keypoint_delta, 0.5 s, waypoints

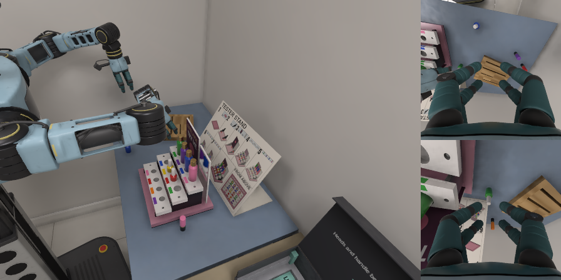R -139 608 830, 33 91 26, -62 0 78, 28, tips 18 -22 131, 19 22 132, -19 22 131, -19 -22 131. L -341 457 944, 13 99 8, -51 0 86, 30, tips 18 23 131, 19 -23 131, -19 -23 131, -19 23 131. Base. Camera 767, 4 61 79, 100 -7 0

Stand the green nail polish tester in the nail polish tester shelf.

R553557530499499510503499501i500500500m500500500r500500500 L500500500499500503503500495i500500500m500500500r500501500 B500500500
